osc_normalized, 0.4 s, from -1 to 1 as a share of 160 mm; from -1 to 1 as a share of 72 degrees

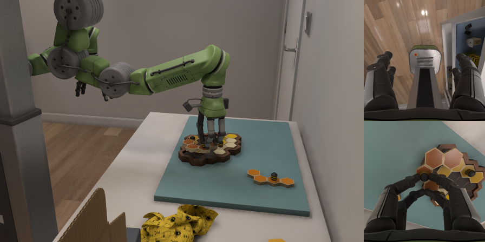R 151 -600 97, 0 1 -100, 71 70 0, 12, tips 18 -14 146, 18 15 147, -18 6 143, -18 -5 143. L 389 17 97, 0 0 -100, 0 -100 0, 126, tips 18 74 147, 18 -74 147, -18 -74 147, -18 74 147. Base. Camera -837 -947 579, 85 38 -37, 41 -91 0

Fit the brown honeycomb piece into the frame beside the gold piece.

[0.201, 0.033, 0.012, 0.001, 0.006, 0.356, 1.00, 0.000, -0.008, 0.007, 0.000, 0.007, 0.002, 0.000, 0.000, 0.000, 0.000, -0.006, 0.006, 0.002, 0.000, -0.001, 0.000, 0.000, 0.000, -1.00, 0.000, 0.000, 0.000, 0.000, 0.000, 0.000, 0.000, 0.000, 0.000, 0.000, 0.000, 0.000, 0.000, 0.000, 0.000]
